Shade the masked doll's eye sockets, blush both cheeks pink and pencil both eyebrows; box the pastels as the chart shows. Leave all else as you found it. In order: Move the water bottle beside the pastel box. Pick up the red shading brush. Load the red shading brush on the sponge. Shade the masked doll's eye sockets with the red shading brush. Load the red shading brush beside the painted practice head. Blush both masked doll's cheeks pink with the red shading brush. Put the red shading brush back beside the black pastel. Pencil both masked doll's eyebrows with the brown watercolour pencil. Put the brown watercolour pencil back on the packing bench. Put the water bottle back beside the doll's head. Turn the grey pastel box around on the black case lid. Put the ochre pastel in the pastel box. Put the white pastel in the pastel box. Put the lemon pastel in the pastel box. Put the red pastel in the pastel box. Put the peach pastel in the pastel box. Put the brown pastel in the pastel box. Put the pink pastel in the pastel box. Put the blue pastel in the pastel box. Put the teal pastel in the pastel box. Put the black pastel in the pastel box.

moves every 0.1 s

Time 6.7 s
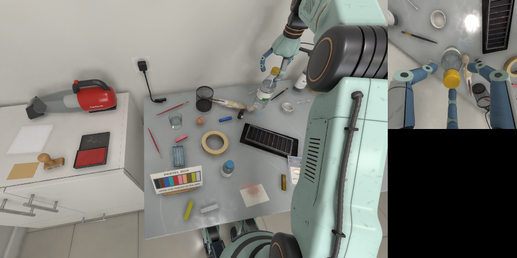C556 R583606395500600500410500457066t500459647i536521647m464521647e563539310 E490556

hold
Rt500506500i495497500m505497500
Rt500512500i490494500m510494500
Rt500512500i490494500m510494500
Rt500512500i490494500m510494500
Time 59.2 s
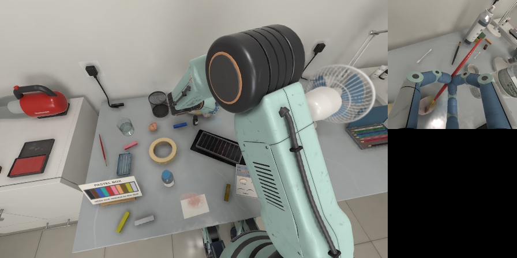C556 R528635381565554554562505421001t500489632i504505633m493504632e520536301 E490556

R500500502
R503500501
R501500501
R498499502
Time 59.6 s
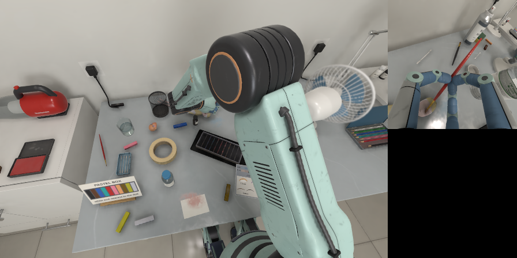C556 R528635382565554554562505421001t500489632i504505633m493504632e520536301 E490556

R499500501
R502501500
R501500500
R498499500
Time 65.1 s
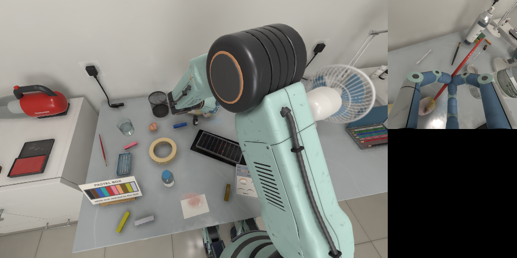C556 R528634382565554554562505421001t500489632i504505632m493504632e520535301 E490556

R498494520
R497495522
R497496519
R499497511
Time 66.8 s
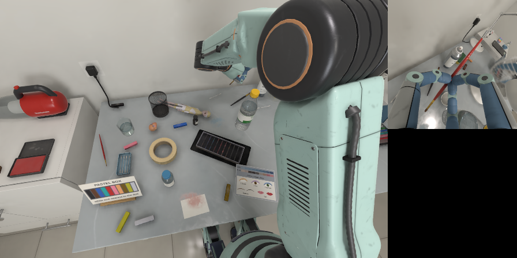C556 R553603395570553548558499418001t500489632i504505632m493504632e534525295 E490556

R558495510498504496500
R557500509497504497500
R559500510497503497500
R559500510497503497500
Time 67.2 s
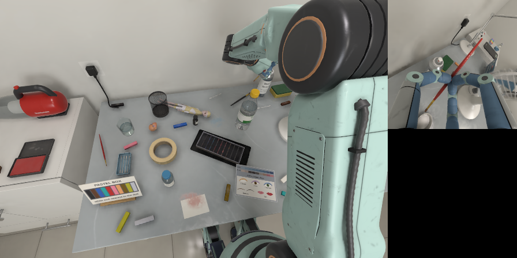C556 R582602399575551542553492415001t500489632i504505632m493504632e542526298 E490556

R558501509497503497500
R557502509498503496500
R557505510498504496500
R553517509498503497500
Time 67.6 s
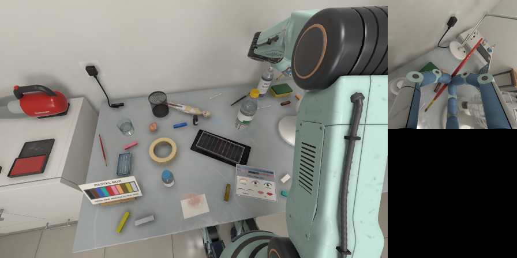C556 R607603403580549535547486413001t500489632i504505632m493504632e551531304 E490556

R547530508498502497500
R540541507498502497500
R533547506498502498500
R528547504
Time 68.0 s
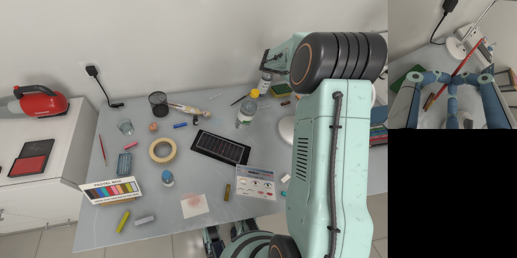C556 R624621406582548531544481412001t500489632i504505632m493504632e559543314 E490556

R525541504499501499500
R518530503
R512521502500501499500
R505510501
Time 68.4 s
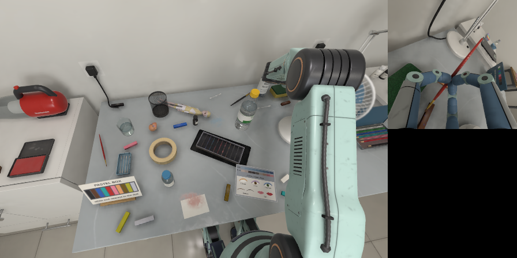C556 R632633407583547529542480412001t500489632i504505632m493504632e563553319 E490556

R501503500
hold
hold
hold
R500503496
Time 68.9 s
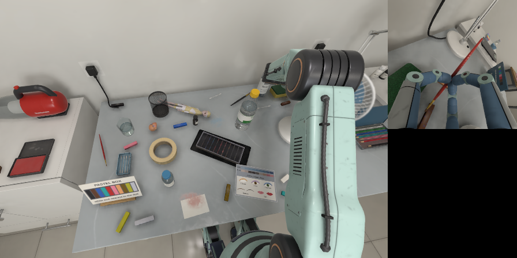C556 R632633407583547529542480412001t500489632i504505632m493504632e563554320 E490556

R501506491
R502508490
R502509491
R502510493
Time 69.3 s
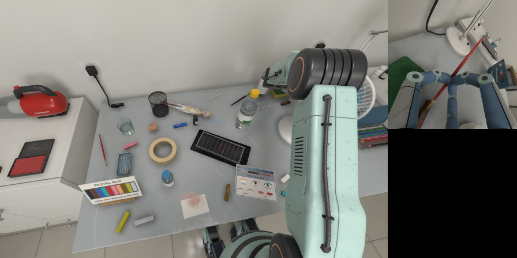C556 R632636403583547530542480412001t500489632i504505632m493504632e564553319 E490556

R502509496
R503507499
hold
R499500500
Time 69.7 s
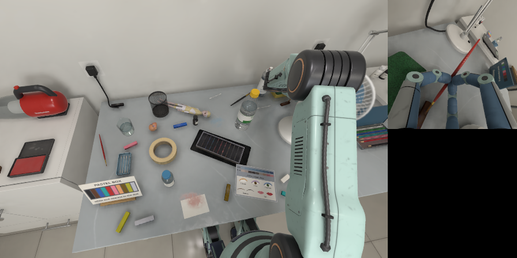C556 R633639402583547529542480412001t500489632i504505633m493504632e564554320 E490556

R497500499
hold
R501500500
R502500501
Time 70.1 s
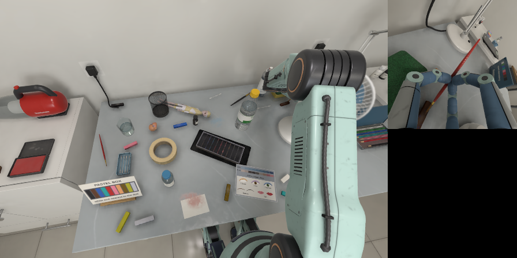C556 R633639402583547529542480412001t500489632i504505633m493504632e564554320 E490556

hold
hold
hold
hold
R498491507
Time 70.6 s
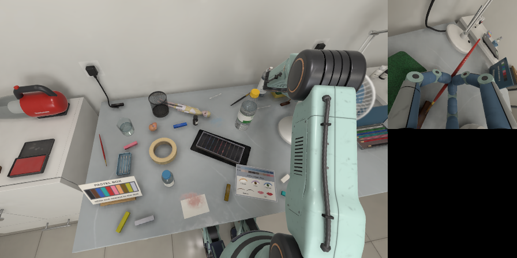C556 R633639402583547529542480412001t500489632i504505633m493504632e564554320 E490556

R495481513500500500500
R487469509500501501500
R478458502501502502500
R472451496502502502500
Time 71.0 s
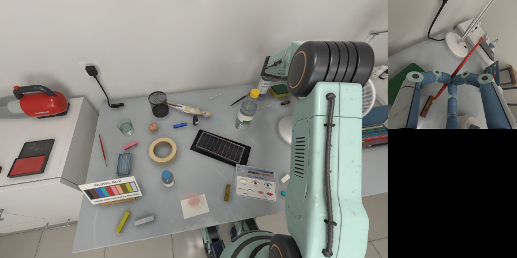C556 R626624405583548529541482411001t500489632i504505632m493504632e561548317 E490556

R469450493502502502500
R466453491502503502500
R462457490502504503500
R453469488503505504500
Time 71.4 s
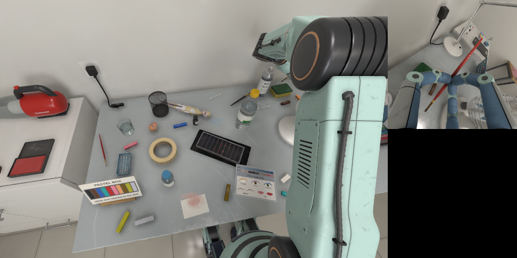C556 R610604401582550527538487408001t500489632i504505632m493504632e554535308 E490556

R446483486503506505500
R444494485503506505500
R443498485503506504500
R442500484503506504500
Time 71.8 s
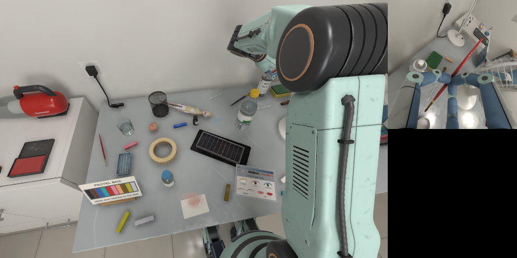C556 R585601394581555523531494405001t500489632i504505632m493504632e544530303 E490556

R443501485503506504500
R443502485504506505500
R442506485504506505500
R447518486503506504500
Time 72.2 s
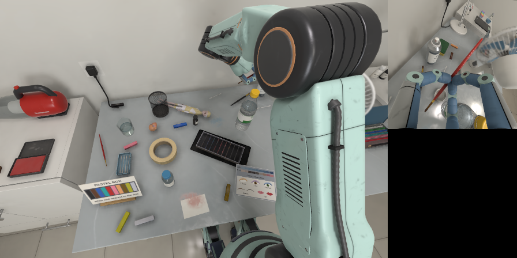C556 R561603388578559520523502403001t500489632i504505632m493504632e536529301 E490556

R453532488502505503500
R461544490502504503500
R467549491501504503500
R473546492501503502500
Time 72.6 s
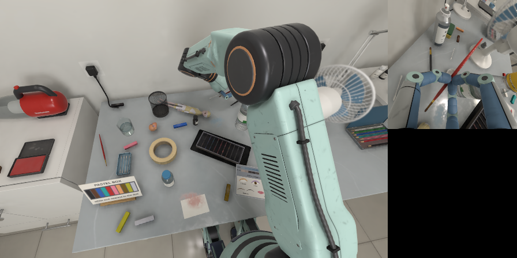C556 R545622383577561516517505402001t500489632i504505632m493504632e527537305 E490556

R476541493501502502500
R482531495501502502500
R488520497
R495509499
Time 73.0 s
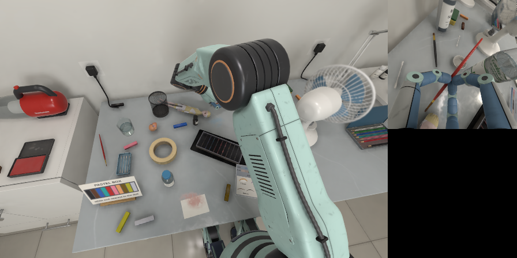C556 R538634381577562515515506401001t500489632i504505632m493504632e522544309 E490556

R499503499
hold
hold
hold
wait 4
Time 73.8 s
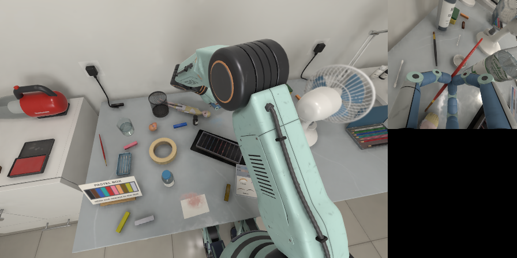C556 R538634381577563515515506401001t500489632i504505632m493504632e521544309 E490556

R494501496
R488503492
R485503490
R487503491
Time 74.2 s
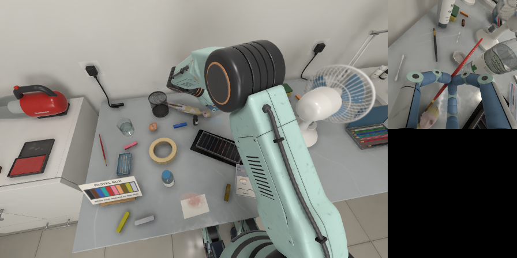C556 R533635379577562516515506401001t500489632i504505632m493504632e519544308 E490556

R492503495
R497503498
R500504499
R502504498
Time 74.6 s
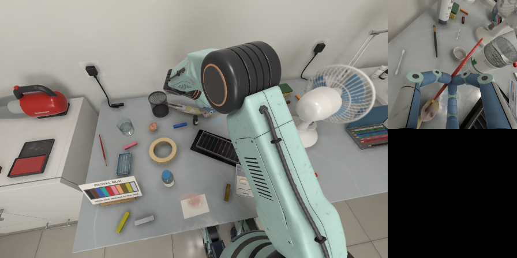C556 R531636377577562515515506401001t500489632i504505632m493504632e518545308 E490556

R502503498
R502501498
hold
hold
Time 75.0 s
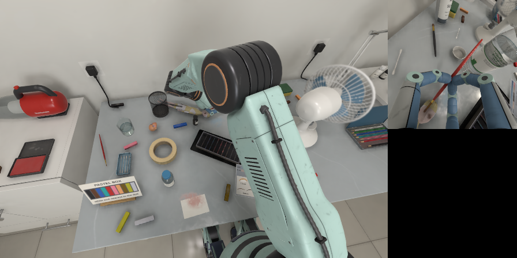C556 R532637376576563515515506401001t500489632i504505632m493504632e518545308 E490556

hold
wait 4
R500499500
R499497501
hold
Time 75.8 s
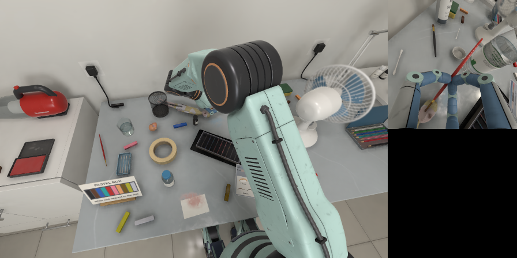C556 R532636377576563515515506401001t500489632i504505632m493504632e518544308 E490556

R500500500
R500503501
R500504503
R501502502
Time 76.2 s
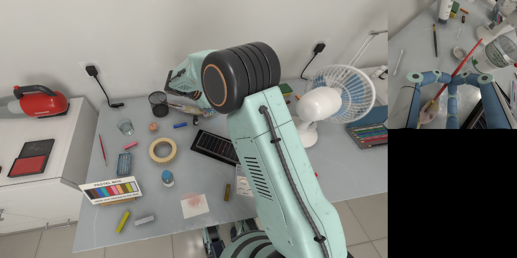C556 R532637377576563515515506401001t500489632i504505632m493504632e518545308 E490556

hold
hold
R499501501
R500500501
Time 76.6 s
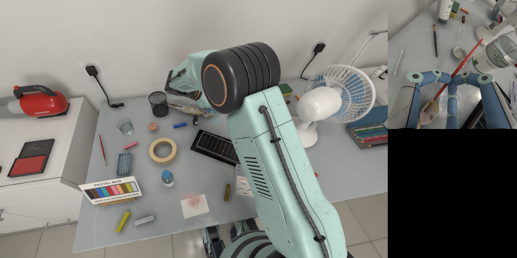C556 R532637378576563515515506401001t500489632i504505632m493504632e518545308 E490556

hold
R500500499
R499500500
R499500499
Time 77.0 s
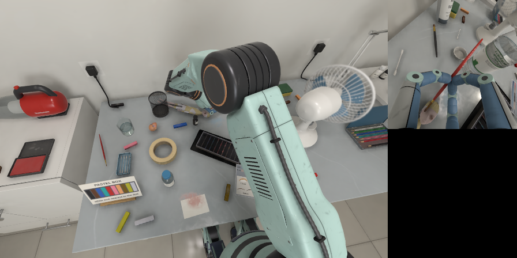C556 R532637377576563515515506401001t500489632i504505632m493504632e518545308 E490556

R501500498
R500499499
R499499500
R499500499
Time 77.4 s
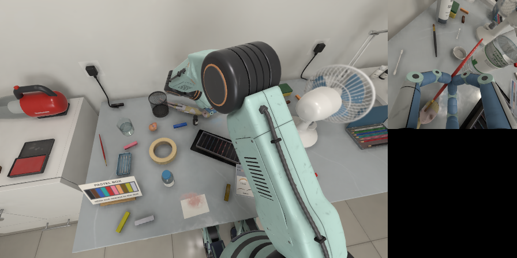C556 R532637377576563515515506401001t500489632i504505632m493504632e518545308 E490556

R501500498
R500499498
R498499499
R499500499
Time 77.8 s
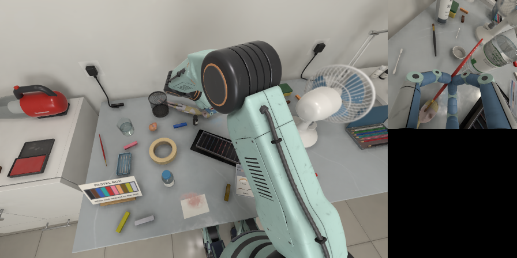C556 R531637376576563515515506401001t500489632i504505632m493504632e518544308 E490556

R502500499
R501500499
R499500500
R499500500
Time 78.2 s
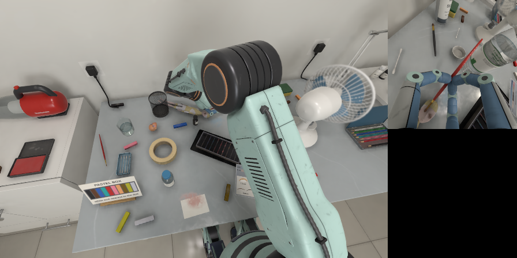C556 R532637376576563515515506401001t500489632i504505632m493504632e518544308 E490556

R501500499
R501500500
R499500501
R500500501
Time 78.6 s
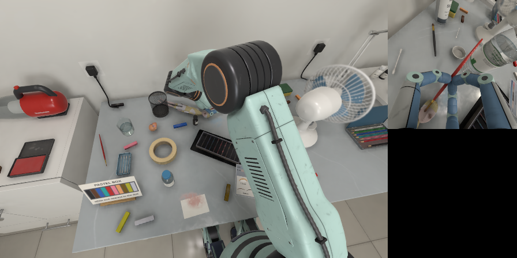C556 R532637376576563515515506401001t500489632i504505632m493504632e518544308 E490556

R501500500
R501500500
R499500502
R499501502
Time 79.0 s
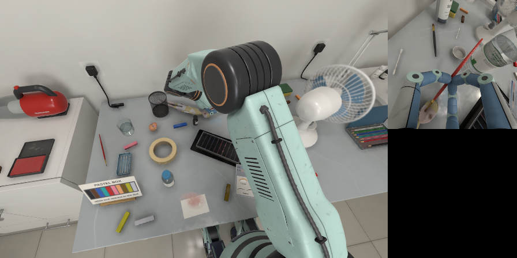C556 R532637377576563515515506401001t500489632i504505632m493504632e518545308 E490556

R501501501
hold
hold
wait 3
R499500500
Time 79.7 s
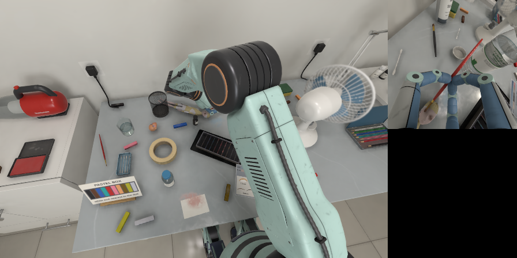C556 R532637377576563515515506401001t500489632i504505632m493504632e518545308 E490556

hold
hold
R501500499
R501501500
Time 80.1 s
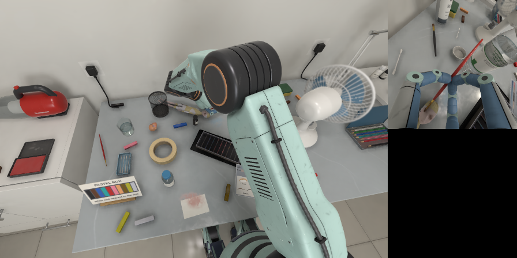C556 R532637376576563515515506401001t500489632i504505632m493504632e518545308 E490556

R499501502
R500500501
hold
hold
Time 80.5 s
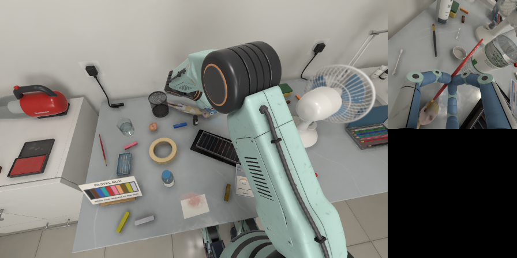C556 R532637377576563515515506401001t500489632i504505632m493504632e518545308 E490556

R499500500
hold
R501499499
R500499499
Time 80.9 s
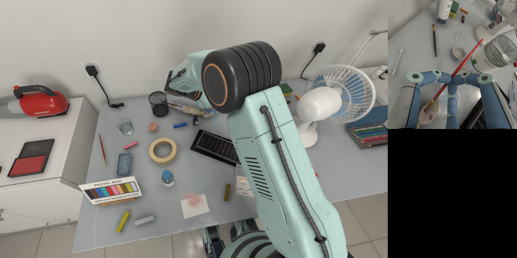C556 R532637377577563515515506401001t500489632i504505632m493504632e518545308 E490556

hold
R499500499
R501500497
R500499498
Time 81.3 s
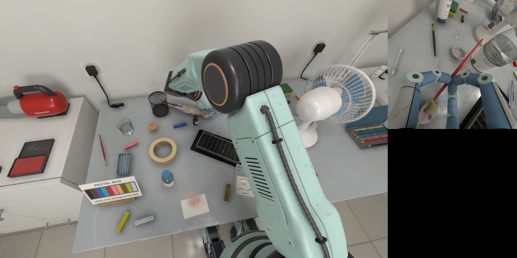C556 R532637376576563515515506401001t500489632i504505632m493504632e518544308 E490556

R498499499
R499500499
R501500498
R501500499
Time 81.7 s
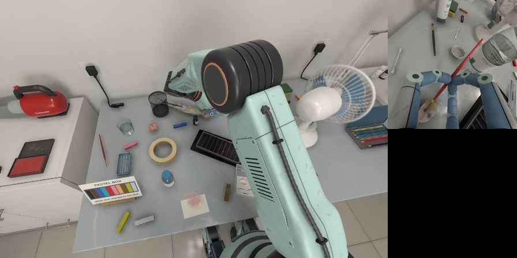C556 R532637375576563515515506401001t500489632i504505632m493504632e518544307 E490556

R499500500
R499500500
R501500499
R501500500
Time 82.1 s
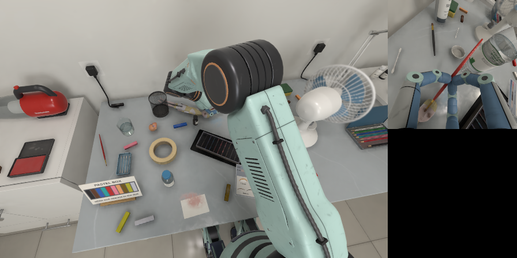C556 R532637375576563515515506401001t500489632i504505632m493504632e518544307 E490556

R499500502
R500501501
R501501499
R501500500
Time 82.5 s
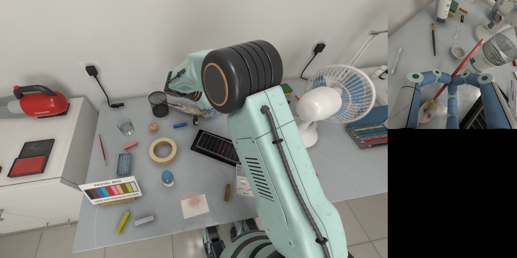C556 R532637375576563515515506401001t500489632i504505632m493504632e518544307 E490556

R499500502
R500500502
R501500501
hold
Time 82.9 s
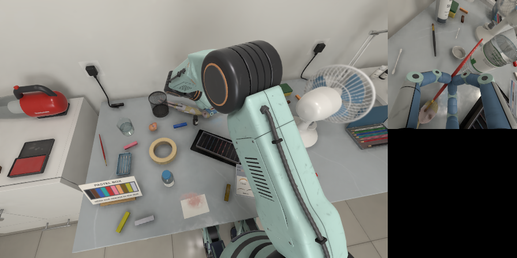C556 R532637376576563515515506401001t500489632i504505632m493504632e518544308 E490556

hold
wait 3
R499501501
R499501501501500500500
R500501500
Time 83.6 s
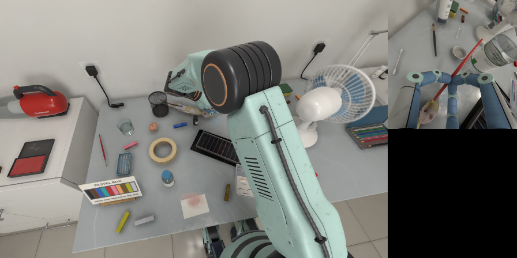C556 R532637376576562516515507401001t500489632i504505632m493504632e518545308 E490556

R501500499
R500500500
R499500502
R500500501
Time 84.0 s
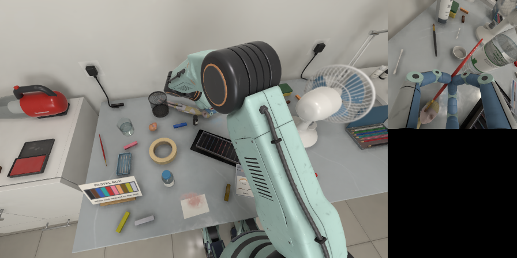C556 R532637377576562516515507401001t500489632i504505632m493504632e518545308 E490556

R502500499
R500500499
hold
R499500500
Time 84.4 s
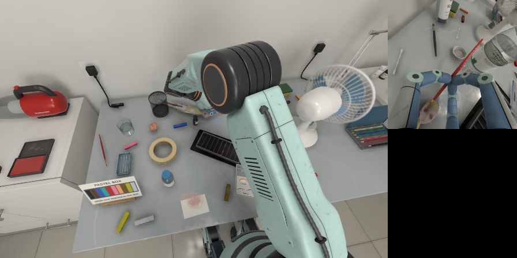C556 R532637376576562516515507401001t500489632i504505632m493504632e518545308 E490556

R501499499
R500499499
R499500500
R499500499
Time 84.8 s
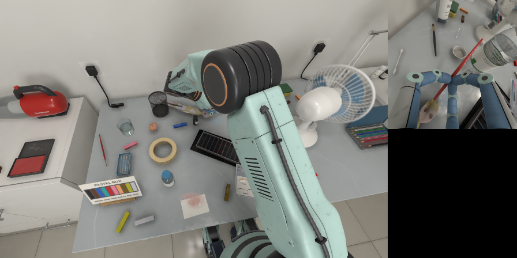C556 R532637376576562516515507401001t500489632i504505632m493504632e518544308 E490556

R501500497
R500499498
hold
R499500499
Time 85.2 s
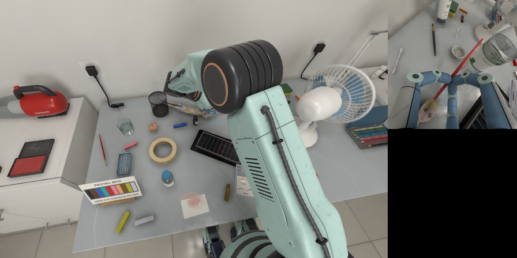C556 R531637375576562516515507401001t500489632i504505632m493504632e518544307 E490556

R501500498
R500500499
R499500501
R500500500
